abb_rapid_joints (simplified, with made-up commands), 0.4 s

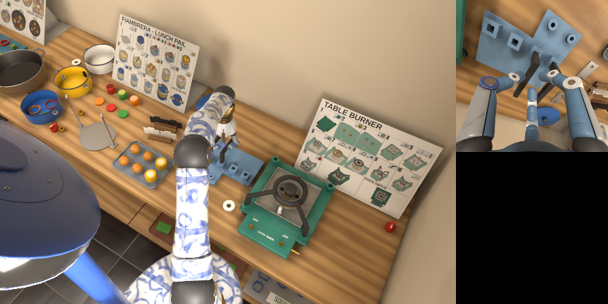R joints -36 51 -19 67 16 65 -74, 589 253 978, 0 0 -100, -1 100 0, 28, tips 0 -22 146, 19 11 147, -19 11 146. Torso joints 586. Base. Camera -102 -197 2079, 49 31 -81, 54 -84 1
MoveAbsJ [-35.6,50.5,-18.6,66.7,15.8,65.1,-73.7], v10, fine, tool0;
g_MoveTo 27.6;
Set_thumb [0.0,-21.8,146.3];
Set_index [18.8,10.8,146.5];
Set_middle [-18.8,11.4,146.5];
Set_torso [585.5];
Set_base [0.0,0.0,0.0];

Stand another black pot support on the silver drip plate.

MoveAbsJ [-34.6,52.0,-17.6,67.7,16.2,62.5,-75.1], v60, fine, tool0;
g_MoveTo 27.8;
Set_thumb [0.0,-21.5,146.4];
Set_index [19.1,10.5,146.4];
Set_middle [-18.8,11.3,146.5];
